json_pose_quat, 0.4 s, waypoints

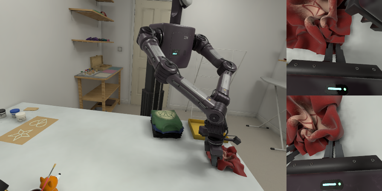R 580 -89 15, 10 16 -98, 70 -71 -4, 5. L 493 -15 15, 20 -10 -97, -43 -90 0, 7. Base. Camera 871 -714 548, -80 50 -34, 51 86 7
{"right": {"position": [0.580, -0.089, 0.015], "rotation": [0.054, -0.922, -0.377, -0.074], "gripper": 0.005}, "left": {"position": [0.493, -0.015, 0.015], "rotation": [0.027, 0.969, -0.218, 0.111], "gripper": 0.007}, "base": [0.000, 0.000, 0.000]}

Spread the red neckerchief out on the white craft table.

{"right": {"position": [0.576, -0.087, 0.014], "rotation": [0.056, -0.922, -0.376, -0.071], "gripper": 0.002}, "left": {"position": [0.495, -0.011, 0.013], "rotation": [0.024, 0.969, -0.218, 0.111], "gripper": 0.004}}
